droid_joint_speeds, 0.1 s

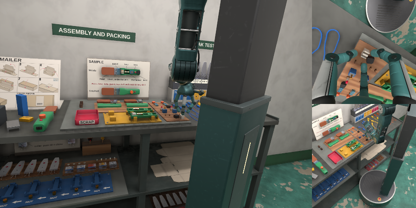R joints 46 -1 96 -38 -81 -108, 252 -271 60, 0 0 -100, 44 90 0, 39, tips 0 -28 152, 24 14 152, -24 14 152. Torso joints 814. Base. Camera -313 537 357, 67 -70 -27, -70 -71 8

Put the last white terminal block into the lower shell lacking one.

[0.01, 0.02, -0.22, -0.02, 0.16, 0.12, 0.74, 0.000, 0.000, 0.000, 0.000, 0.000, 0.000, 0.000, 0.000, 0.000, 0.000, 0.000, 0.000, 0.00]
